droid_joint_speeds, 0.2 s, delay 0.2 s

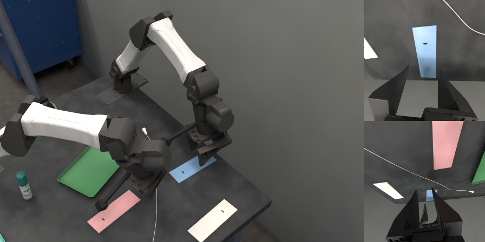R joints 30 54 36 74 66 -57, 497 -10 77, 2 48 -88, -100 0 -2, 34. L joints 10 35 75 62 97 73, 493 204 48, 16 10 -98, -89 45 -10, 70. Camera 993 -470 997, -46 55 -69, 74 67 4

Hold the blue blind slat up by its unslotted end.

[0.00, 0.00, 0.00, 0.00, 0.00, 0.00, 0.55, -0.04, -0.06, 0.07, -0.19, -0.13, -0.75, 0.07]
